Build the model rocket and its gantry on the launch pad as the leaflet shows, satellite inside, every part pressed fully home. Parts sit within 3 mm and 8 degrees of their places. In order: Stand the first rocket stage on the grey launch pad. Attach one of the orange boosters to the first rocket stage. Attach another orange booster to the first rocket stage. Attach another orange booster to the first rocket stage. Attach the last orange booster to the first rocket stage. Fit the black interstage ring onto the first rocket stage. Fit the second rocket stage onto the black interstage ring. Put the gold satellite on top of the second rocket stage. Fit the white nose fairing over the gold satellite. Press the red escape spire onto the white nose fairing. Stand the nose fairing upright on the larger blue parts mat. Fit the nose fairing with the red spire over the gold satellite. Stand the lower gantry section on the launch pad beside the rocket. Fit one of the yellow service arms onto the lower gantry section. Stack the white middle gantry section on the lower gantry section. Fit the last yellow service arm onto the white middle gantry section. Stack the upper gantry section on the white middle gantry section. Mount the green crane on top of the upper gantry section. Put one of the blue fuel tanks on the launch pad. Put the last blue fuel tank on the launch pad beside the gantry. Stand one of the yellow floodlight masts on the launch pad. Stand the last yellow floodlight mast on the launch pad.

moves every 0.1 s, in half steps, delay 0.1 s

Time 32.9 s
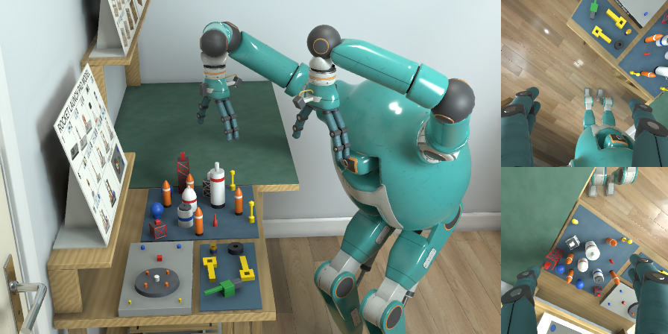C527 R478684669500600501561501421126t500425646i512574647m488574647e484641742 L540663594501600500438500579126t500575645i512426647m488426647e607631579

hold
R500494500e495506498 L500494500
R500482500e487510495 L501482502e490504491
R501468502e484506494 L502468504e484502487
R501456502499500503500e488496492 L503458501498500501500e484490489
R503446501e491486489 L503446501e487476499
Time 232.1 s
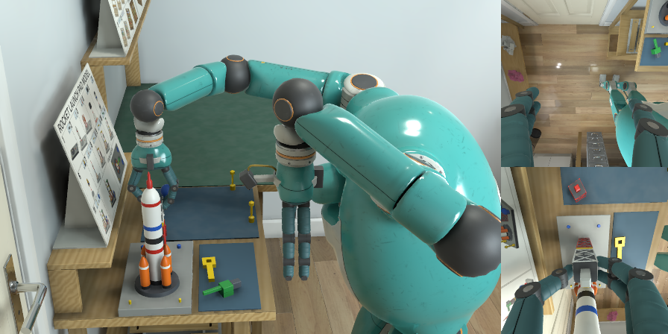C527 R445696588502600496600498507026t500479645i512523646m488522646e491639648 L515650470500600499500501600126t500575645i512426647m488426647e570624432

Rt500498500i500502500m500502500
Rt500497499i500503499m500503499
R501504502t500496500i500503500m500503500
Rt500494500i500505500m500504500
Ri500503500
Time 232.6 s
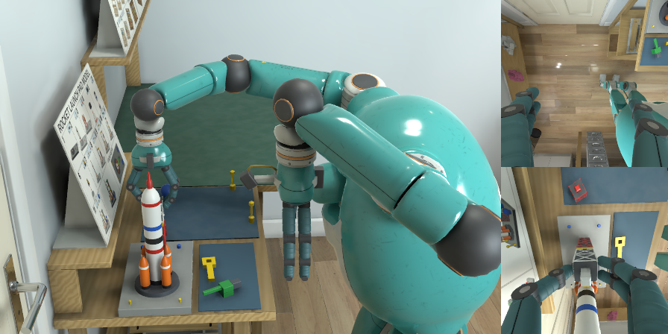C527 R445696588502600496600499507034t500475645i512527646m488526646e491639648 L516650470500600499500501600126t500575645i512426647m488426647e570624432

Rt500496501i500502500m500503500
R502496499t500503501i500496500m500495500
R500472500i500491500m500495500
R504444498t500505500i500496500m500495500
R523420492t500506500i500496500m500495500e509452500
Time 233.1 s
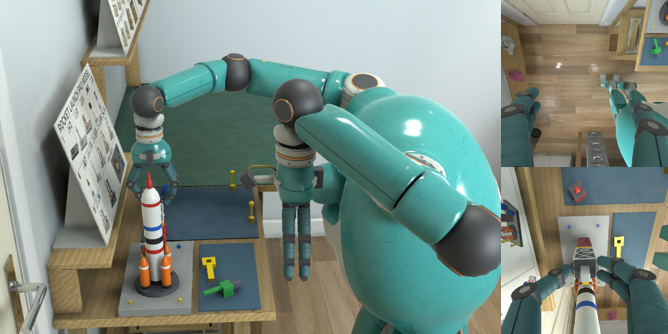C527 R445692588502600496600499507033t500474646i512524646m488525647e491638648 L515650470500600499500501600126t500575645i512426647m488426647e570624432

R547420488502498499500t500504499m500498500
R574472479t500514495i500490497m500490497
R593544473503498497500t500504499i500498500m500497499
R593584473503498497500t500511496i500492498m500491497
R586596476502498499500t500495503i500502502m500502502e498536510
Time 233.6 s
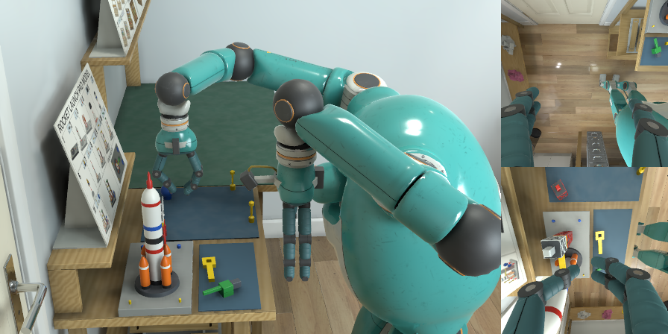C527 R463687583502600498600498508016t500484643i512518645m488517645e493632651 L516650470501600499500501600126t500575645i512426647m488426647e570624432

R568610481502496499500e494544502
R550620485501496497500t500493503m500504502e491556495
R527628493501498497500e492568491
R509624496502498499500e495568489
R502602499e498556490
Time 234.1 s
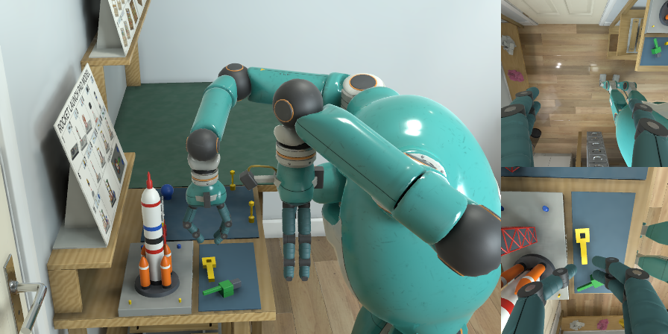C527 R476718579503600500599497511022t500480646i512519647m488519647e491645652 L515650470500600499500501600126t500575645i512426647m488426647e570624432

R502572499500498500500
R500536500
hold
hold
hold
R500506500
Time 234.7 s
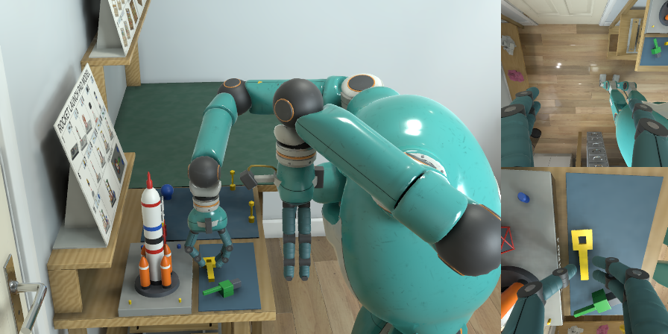C527 R477731579503600500599497512022t500480646i512519647m488519647e491655650 L516650470500600499500501600126t500575645i512426647m488426647e570624432

R500514500
R500520500
R500522500
R500522500
R500516500
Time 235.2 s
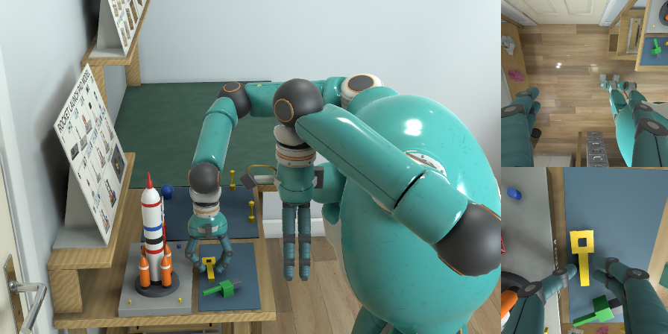C527 R477736579503600500599497512022t500480646i512519647m488519647e491657649 L516650470500600499500501600126t500575645i512426647m488426647e570624432

R500508500
hold
hold
Rt500504500i500495500m500495500
hold
Rt500504500i500494500m500495500
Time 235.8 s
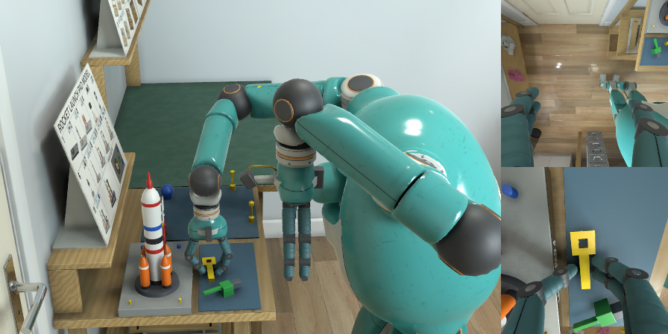C527 R476737579502600500599498512019t500481645i512517647m488517647e491658649 L516650470500600499500501600126t500575645i512426647m488426647e570624432

Rt500505500i500495500m500495500
Rt500505500
Rt500502499i500498499m500498499
Rt500507497i500495498m500496498
Rt500511496i500492497m500493497
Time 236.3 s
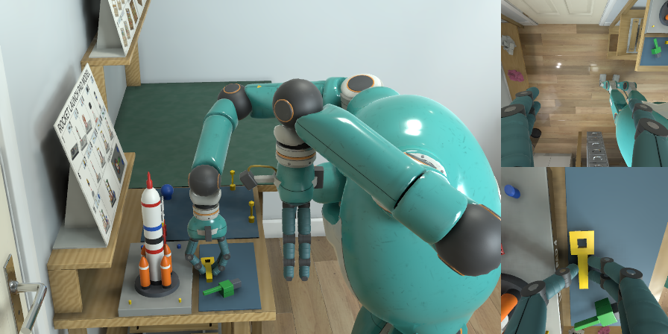C527 R476737579502600500599498512012t500483646i512512647m488512647e491658649 L515650470500600499500501600126t500575645i512426647m488426647e570624432

Rt500512495i500492497m500493497
Rt500511496
hold
hold
R503478501
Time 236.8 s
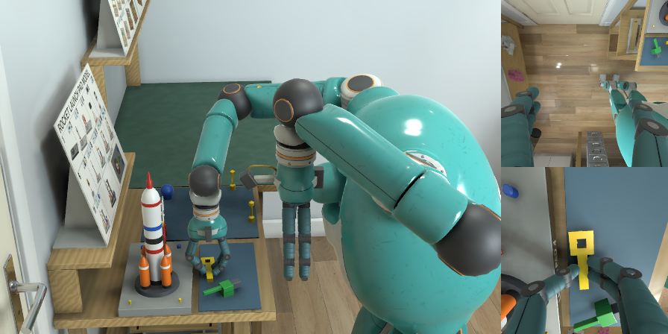C527 R476737579502600500599498512009t500484645i512511646m488511646e491658649 L516650470500600499500501600126t500575645i512426647m488426647e570624432

R503450501
R499416498
R500398500500502500500
R497384499500504500500e502430504
R493382499502504499500
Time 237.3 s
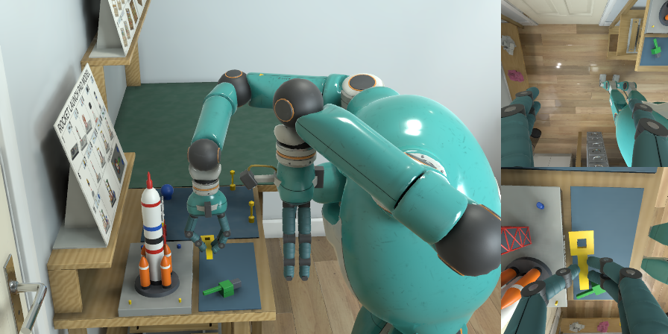C527 R476718579502600500599498511009t500485645i512511646m488511646e491649651 L516650470500600499500501600126t500575645i512426647m488426647e570624432

R478382499
R463388501502502499500
R446396502502504499500
R435402500502504499500e500452470
R426410500502504499500e498454460
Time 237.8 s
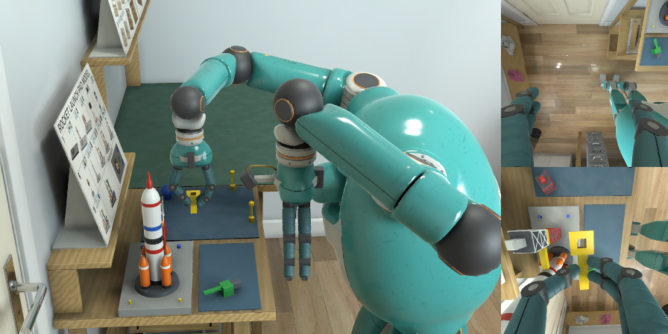C527 R467688579503600501600497507009t500485645i512511646m488511646e492633649 L516650470500600499500501600126t500575645i512426647m488426647e570624432

R420422502
R422466501502502499500
R428510501501502502500
R454542500501502502500
R481548502
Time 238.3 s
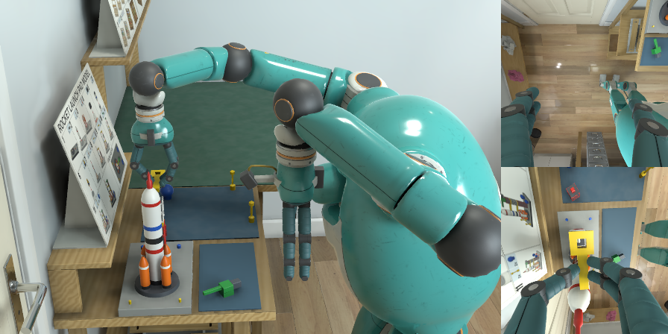C527 R447678579503600502600496505009t500485645i512511646m488511646e491628638 L515650470500600499500501600126t500575645i512426647m488426647e570624432

R498532501
hold
hold
hold
R498506496
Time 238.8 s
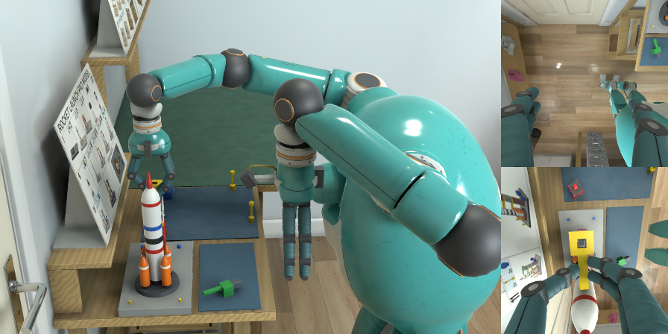C527 R446683579503600502600497505009t500485645i512511646m488511646e490632637 L516650470500600499500501600126t500575645i512426647m488426647e570624432

R498512494499502498500
R500514496
R501512497497500499500
R500512500
R498514501
